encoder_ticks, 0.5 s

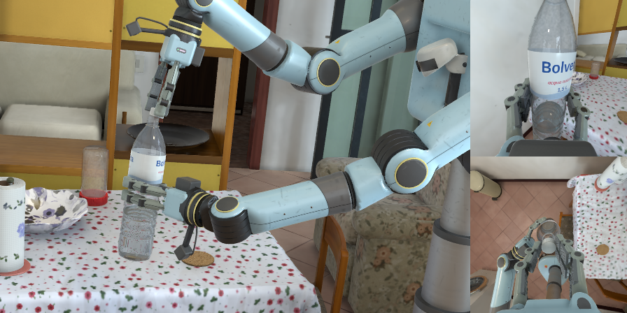R joints 61 -16 61 -6 -106 -166, 666 -72 474, 26 10 -96, -5 -99 -12, 26. L joints 44 -11 28 97 -47 -122, 694 -62 322, 58 -82 -3, -81 -57 -13, 57. Torso joints 545. Camera 959 1350 838, -29 -91 -29, -96 27 10
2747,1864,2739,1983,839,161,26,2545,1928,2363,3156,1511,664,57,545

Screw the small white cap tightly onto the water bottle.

2743,1863,2736,1981,846,161,0,2542,1928,2369,3153,1511,667,52,545
